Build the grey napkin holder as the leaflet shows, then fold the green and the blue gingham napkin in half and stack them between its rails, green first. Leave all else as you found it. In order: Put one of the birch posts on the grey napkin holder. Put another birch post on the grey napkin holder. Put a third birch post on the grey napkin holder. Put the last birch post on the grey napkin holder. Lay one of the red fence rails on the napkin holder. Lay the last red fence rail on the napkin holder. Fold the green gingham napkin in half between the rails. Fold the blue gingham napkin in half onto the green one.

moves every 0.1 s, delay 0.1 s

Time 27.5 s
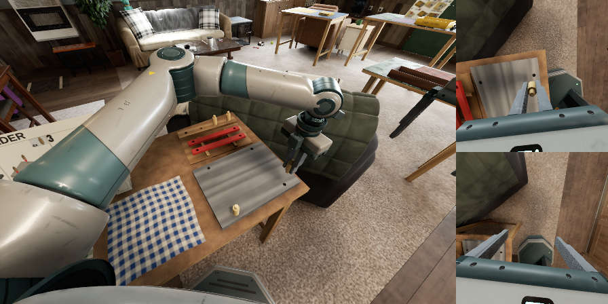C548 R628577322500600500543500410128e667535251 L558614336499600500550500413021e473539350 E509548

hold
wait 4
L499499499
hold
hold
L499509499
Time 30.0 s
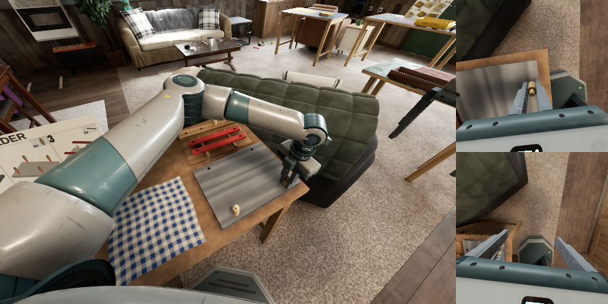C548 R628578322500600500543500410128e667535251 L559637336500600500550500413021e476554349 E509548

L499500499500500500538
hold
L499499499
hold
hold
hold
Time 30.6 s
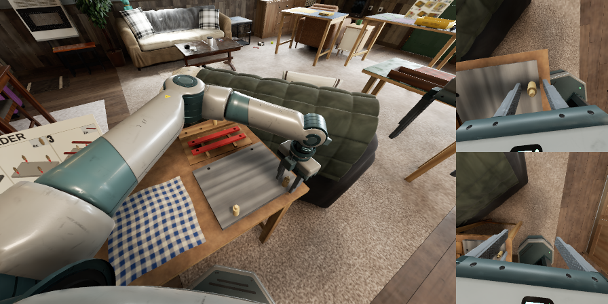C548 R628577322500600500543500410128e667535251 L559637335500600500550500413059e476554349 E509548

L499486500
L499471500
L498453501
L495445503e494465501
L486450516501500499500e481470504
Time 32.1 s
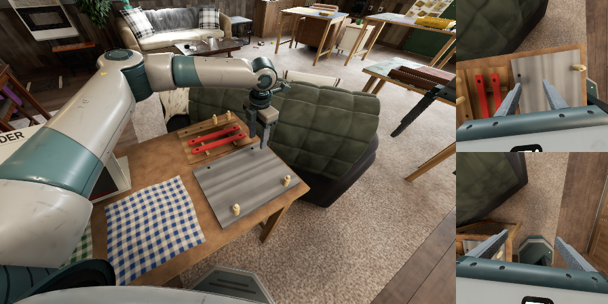C548 R628576322500600500543500410128e667535251 L532613372510599505549499413059e442541354 E509548

L459498552503500496500e469503497
L459498552503500496500
L459499552503500496500
L458498552503500496500
L458498552503499496500
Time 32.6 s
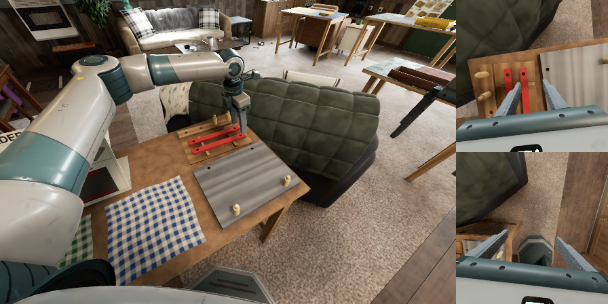C548 R628576322500600500543500410128e667535251 L515613395516598508549499413059e428544352 E509548

L459498552503499496500
L459499552504499496500e490507498
L460501551503500496500e496506498
L461505548503500496500
L469511539
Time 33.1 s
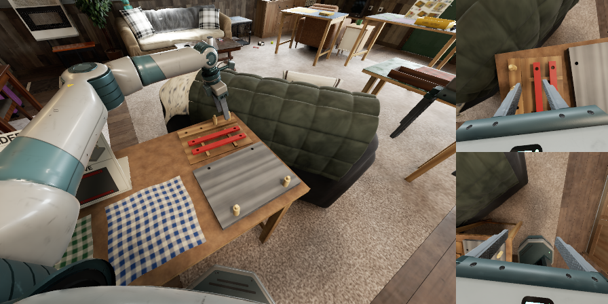C548 R628577322500600500543500410128e667535251 L498614418522597512550499413059e421548351 E509548

L477514528
L488511515
L494505506
hold
hold
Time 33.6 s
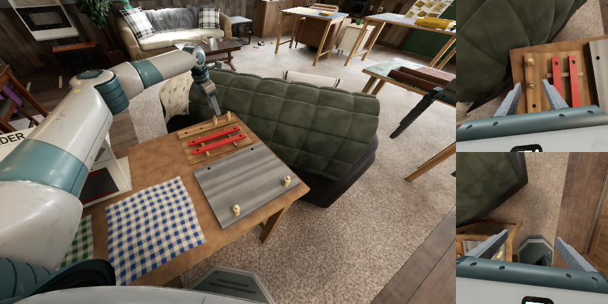C548 R628577322500600500543500410128e667535250 L489618429524596513549499413059e423551351 E509548

hold
hold
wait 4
L499511499
L499523499
L499535499
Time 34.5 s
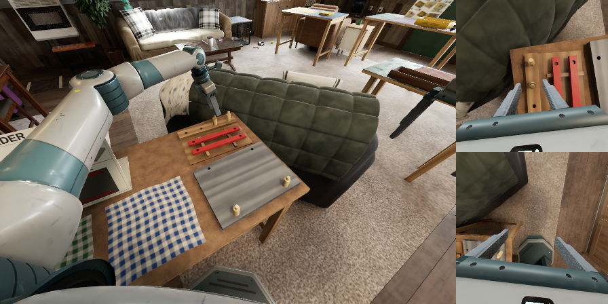C548 R628577322500600500543500410128e667535251 L489619430524596513550500413059e423552351 E509548

L499538499501500500500
L499536499
L499529499e506515500
L499517499
L499507499
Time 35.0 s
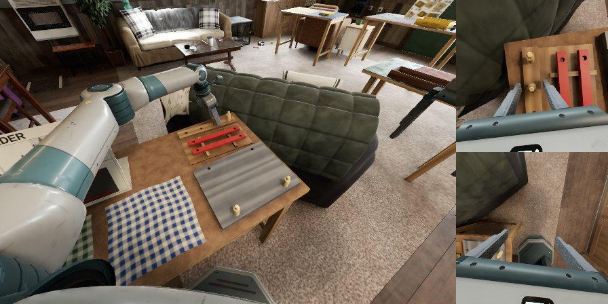C548 R628577322500600500543500410128e667535250 L489634430524596514549500413059e424560351 E509548

hold
hold
L499499499500500500460
L499499499500500500460
L499499499500500500460
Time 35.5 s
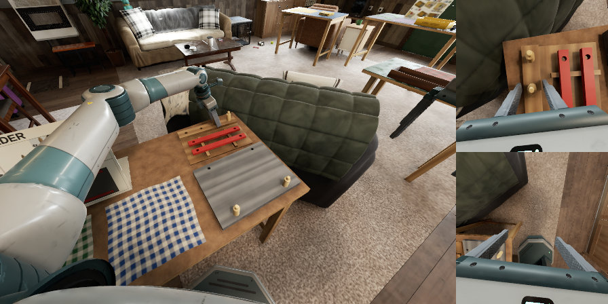C548 R628577322500600500543500410128e667535251 L489636430524596514549500413041e424561351 E509548

hold
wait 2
L499486499
L499472499
L499454498
L499445495
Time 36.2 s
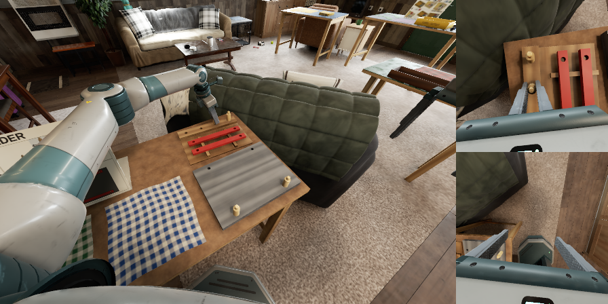C548 R628577322500600500543500410128e667535250 L489633430524596514549500413021e424559351 E509548

L498446481e483471497
L497453464e469473492
L496471446e457481487
L496485435e456490485
L496496430e458498484
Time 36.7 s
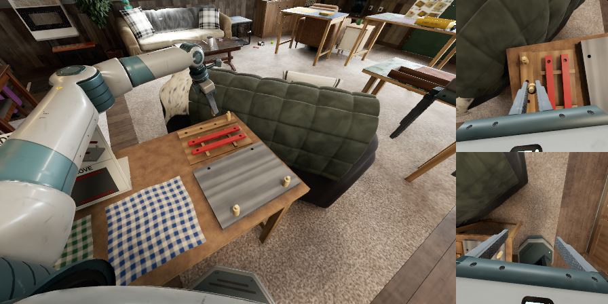C548 R628577322500600500543500410128e667535250 L489613420523596515550502413021e413548349 E509548

L496500428e462499484
L496499428e464498483
L496500428e468499484
L496500428e472500485
L496500428e475500486
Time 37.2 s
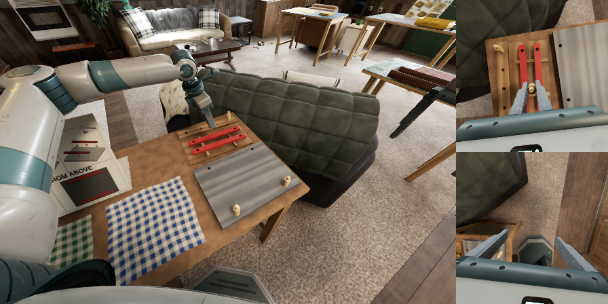C548 R628577322500600500543500410128e667535251 L487611391524596515550502413021e396545341 E509548

L496501428e478498487
L497503431
L498507443
L498511458
L498511476
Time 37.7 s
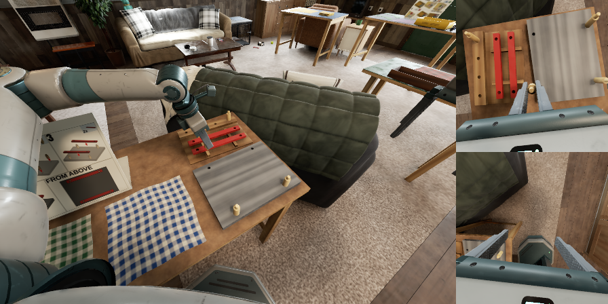C548 R628576322500600500543500410128e667535251 L486611362524596515550501413021e387544336 E509548

L499506488499500499500
hold
hold
hold
hold
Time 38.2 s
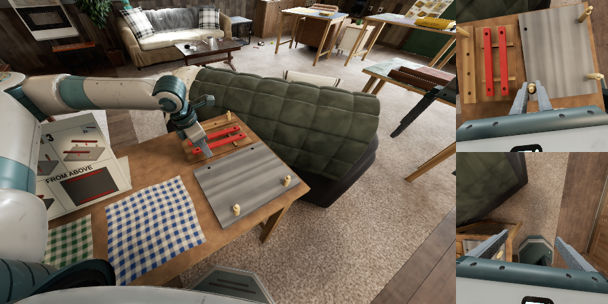C548 R628576322500600500543500410128e667535251 L486614356524596514550500413021e385546335 E509548

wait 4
L499510500
L500521500
L500532500
L500535499
L500533499
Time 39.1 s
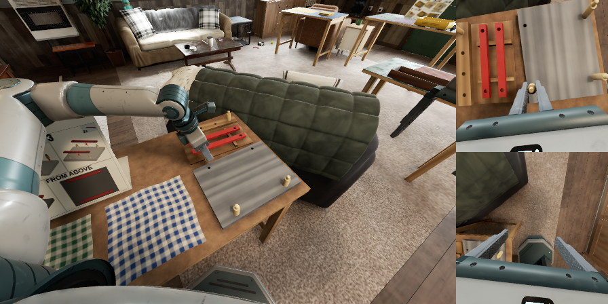C548 R628576322500600500543500410128e667535251 L486622356524596514550500413021e386550336 E509548

L500527499
L499520499e501509500
L499517499
L499515499
L499514499
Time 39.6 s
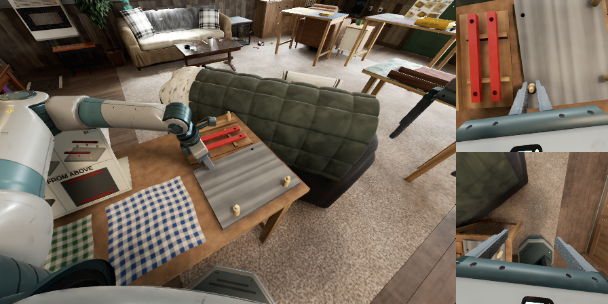C548 R628577322500600500543500410128e667535251 L486633356524596514550500413021e386557336 E509548

hold
L499503499
hold
hold
L499502499500500500538
L499501499
